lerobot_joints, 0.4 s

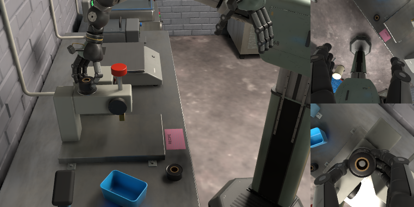R joints 122 52 -126 69 -67 16 -162, 678 -495 249, 35 0 -94, -1 -100 0, 52, tips 0 -36 145, 23 27 146, 0 34 147, -23 28 146. L joints 158 -8 -133 72 -73 79 -116, 486 -11 500, 0 0 -100, 0 -100 0, 126, tips 0 76 145, 23 -74 147, 0 -74 147, -23 -74 147. Torso joints 822. Camera 1307 421 902, -60 -56 -57, -68 74 -1
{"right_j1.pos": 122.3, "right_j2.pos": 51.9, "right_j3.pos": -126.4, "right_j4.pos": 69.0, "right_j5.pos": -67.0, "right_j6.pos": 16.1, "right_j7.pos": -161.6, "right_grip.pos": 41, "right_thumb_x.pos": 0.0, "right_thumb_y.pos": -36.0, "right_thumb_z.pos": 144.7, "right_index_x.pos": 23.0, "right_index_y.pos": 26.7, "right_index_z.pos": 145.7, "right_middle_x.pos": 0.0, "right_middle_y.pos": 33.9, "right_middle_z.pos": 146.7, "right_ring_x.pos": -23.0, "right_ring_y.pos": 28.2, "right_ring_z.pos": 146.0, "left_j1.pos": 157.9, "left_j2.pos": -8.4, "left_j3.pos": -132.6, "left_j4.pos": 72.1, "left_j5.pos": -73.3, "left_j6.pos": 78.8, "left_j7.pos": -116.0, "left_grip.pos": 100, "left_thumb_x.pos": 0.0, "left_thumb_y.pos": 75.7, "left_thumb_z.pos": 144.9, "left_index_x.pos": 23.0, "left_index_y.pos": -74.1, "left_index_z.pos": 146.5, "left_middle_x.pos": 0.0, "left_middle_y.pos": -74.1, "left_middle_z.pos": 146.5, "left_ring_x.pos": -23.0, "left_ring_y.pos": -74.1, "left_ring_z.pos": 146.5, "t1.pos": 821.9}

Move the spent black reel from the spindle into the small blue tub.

{"right_j1.pos": 124.9, "right_j2.pos": 47.6, "right_j3.pos": -125.7, "right_j4.pos": 64.7, "right_j5.pos": -71.1, "right_j6.pos": 19.6, "right_j7.pos": -163.3, "right_grip.pos": 30, "right_thumb_x.pos": 0.0, "right_thumb_y.pos": -17.0, "right_thumb_z.pos": 139.8, "right_index_x.pos": 23.0, "right_index_y.pos": 18.9, "right_index_z.pos": 144.7, "right_middle_x.pos": 0.0, "right_middle_y.pos": 16.5, "right_middle_z.pos": 142.9, "right_ring_x.pos": -23.0, "right_ring_y.pos": 18.8, "right_ring_z.pos": 144.0, "left_j1.pos": 157.9, "left_j2.pos": -8.4, "left_j3.pos": -132.7, "left_j4.pos": 72.1, "left_j5.pos": -73.3, "left_j6.pos": 78.8, "left_j7.pos": -116.0, "left_grip.pos": 100, "left_thumb_x.pos": 0.0, "left_thumb_y.pos": 75.7, "left_thumb_z.pos": 144.9, "left_index_x.pos": 23.0, "left_index_y.pos": -74.1, "left_index_z.pos": 146.5, "left_middle_x.pos": 0.0, "left_middle_y.pos": -74.1, "left_middle_z.pos": 146.5, "left_ring_x.pos": -23.0, "left_ring_y.pos": -74.1, "left_ring_z.pos": 146.5, "t1.pos": 821.9}
